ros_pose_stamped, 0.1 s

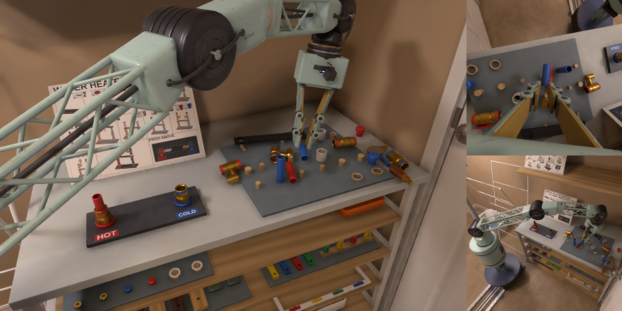R 979 -330 112, -23 9 -97, -34 92 17, 20. Base. Camera 137 -496 623, 75 35 -55, 40 -92 -4
pose: {position: {x: 0.9790, y: -0.3302, z: 0.1124}, orientation: {x: 0.183, y: -0.975, z: -0.068, w: 0.104}}
gripper: {position: 0.0199}
base: {forward: 0.0000, left: 0.0000, turn_left: 0.000}

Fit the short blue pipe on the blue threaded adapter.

pose: {position: {x: 0.9498, y: -0.3067, z: 0.1449}, orientation: {x: 0.272, y: -0.940, z: -0.180, w: 0.100}}
gripper: {position: 0.0000}
